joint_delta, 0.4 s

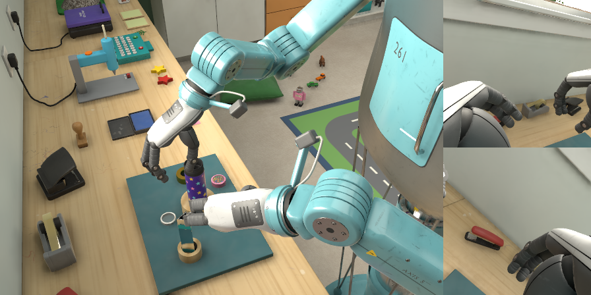R joints 46 9 -45 94 16 -88 37, 531 -43 1023, -1 1 -100, 99 17 -1, 34, tips 15 22 124, 24 71 125, 6 72 125. L joints 16 28 -20 119 42 -59 57, 468 94 1060, 6 -77 -64, -100 -9 0, 60, tips 15 -10 125, 21 -85 126, 4 -85 125. Torso joints 420. Base. Camera 523 552 1536, -11 -77 -62, -98 18 -6

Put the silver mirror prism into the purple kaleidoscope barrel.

R484484528522471482478499t500500500i500499500 L498500506519495494503501t500500500i500500500m500500500 T457 B500500500
